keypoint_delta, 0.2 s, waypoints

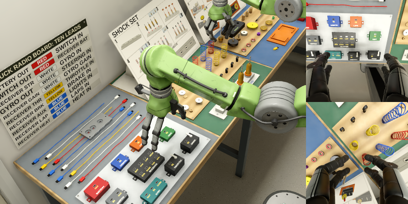R 217 821 1257, 2 100 -1, -96 1 -27, 37, tips 19 -27 147, 18 27 147, -18 26 147, -18 -26 147. L -30 759 681, 0 100 0, 61 0 79, 126, tips 18 74 147, 18 -74 147, -18 -74 147, -18 74 147. Base. Camera 910, -6 69 72, 100 8 0

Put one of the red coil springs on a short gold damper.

R475511519500502490487500514t500500500i500500500m500500500r500501500 L501500500 B500500500
